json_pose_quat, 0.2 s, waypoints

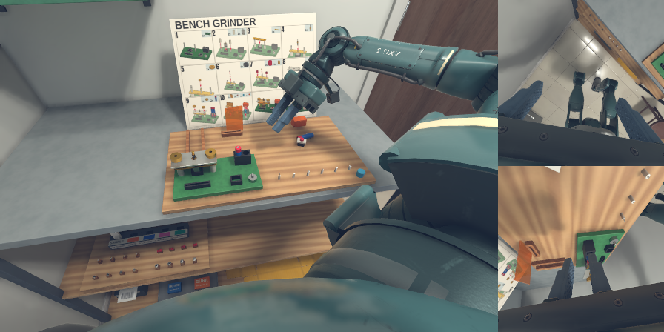R 406 -403 111, 18 63 -76, -96 29 1, 23. L 376 179 340, 0 0 -100, 0 -100 0, 110. Base. Head -40 46. Camera 91 -52 442, 53 -45 -72, -65 -76 0
{"right": {"position": [0.406, -0.403, 0.111], "rotation": [0.274, -0.559, 0.753, 0.212], "gripper": 0.023}, "left": {"position": [0.376, 0.179, 0.340], "rotation": [0.001, 1.000, 0.000, 0.000], "gripper": 0.110}, "base": [0.000, 0.000, 0.000], "head": [-0.703, 0.800]}

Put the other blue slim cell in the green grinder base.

{"right": {"position": [0.402, -0.426, 0.109], "rotation": [0.212, -0.573, 0.774, 0.167]}}
